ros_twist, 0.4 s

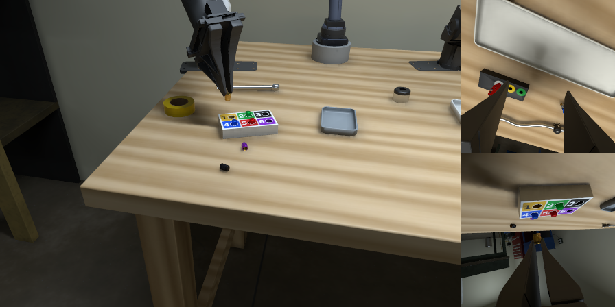R 392 -266 75, 68 40 -62, -50 87 1, 9. L 399 296 112, 7 -5 -100, 2 100 -5, 75. Camera 1003 -233 331, -84 -4 -54, -3 100 -1

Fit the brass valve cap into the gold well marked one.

right_twist: {linear: {x: -0.004, y: 0.003, z: -0.021}, angular: {x: 0.00, y: 0.00, z: -0.01}}
right_gripper: {position: 0.006}
left_twist: {linear: {x: 0.000, y: 0.000, z: 0.000}, angular: {x: 0.00, y: 0.00, z: 0.00}}
left_gripper: {position: 0.075}
